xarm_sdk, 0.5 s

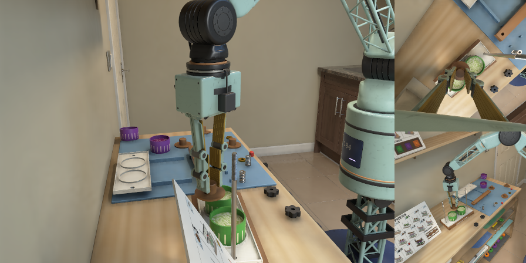R 822 453 148, 0 -1 -100, -83 -56 0, 28. Camera 957 1107 486, -16 -93 -32, -98 17 -3
arm.set_servo_cartesian([821.8, 453.1, 148.3, 179.8, -0.5, -55.9])
arm.set_gripper_position(136)

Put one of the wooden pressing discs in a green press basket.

arm.set_servo_cartesian([794.5, 511.4, 131.8, 180.2, 0.0, -55.8])
arm.set_gripper_position(95)
